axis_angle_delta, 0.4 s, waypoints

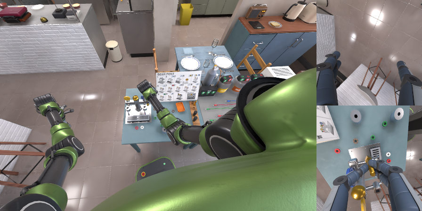R 600 -149 1007, -10 7 -99, -89 43 12, 0, tips 0 -10 145, 12 7 146, -12 8 147. L 688 443 1044, 45 16 -88, -89 4 -45, 126, tips 0 75 145, 12 -74 147, -12 -74 147. Base. Head -23 60. Camera 97 -25 1819, 46 -20 -87, -40 -92 0

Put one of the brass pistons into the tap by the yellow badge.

right position: 3.8 13.0 1.1; rotation: 0.02 0.00 1.00 19.0; thumb: 0.0 0.4 -0.2; index: 0.0 -0.2 -0.1; middle: 0.0 -0.5 -0.2
left position: 0.0 0.0 0.0; rotation: -0.92 0.35 -0.19 0.1
base: 0.0 0.0 0.0
